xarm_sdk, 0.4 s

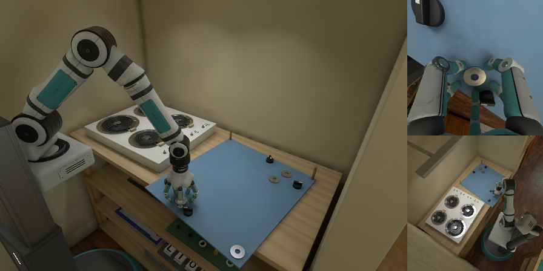R 312 -404 30, 0 0 -100, -35 -94 0, 62, tips 0 -39 147, 37 -12 147, 23 32 147, -23 31 147, -37 -12 147. Base. Camera -267 -853 761, 74 44 -51, 53 -85 2
arm.set_servo_cartesian([312.0, -404.1, 29.7, -179.9, 0.1, -20.7])
arm.set_gripper_position(333)
arm.move_thumb(0.0, -39.1, 146.7)
arm.move_index(36.6, -12.0, 146.8)
arm.move_middle(22.7, 31.5, 146.9)
arm.move_ring(-22.9, 31.4, 146.8)
arm.move_little(-36.7, -12.1, 146.6)
base.move(0.0, 0.0, 0.0)

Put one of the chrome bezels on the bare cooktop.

arm.set_servo_cartesian([311.5, -404.0, 22.7, -179.9, 0.0, -20.7])
arm.set_gripper_position(327)
arm.move_thumb(0.0, -37.1, 146.7)
arm.move_index(34.7, -11.6, 146.8)
arm.move_middle(21.7, 30.1, 146.9)
arm.move_ring(-22.1, 30.0, 146.8)
arm.move_little(-35.2, -11.6, 146.6)
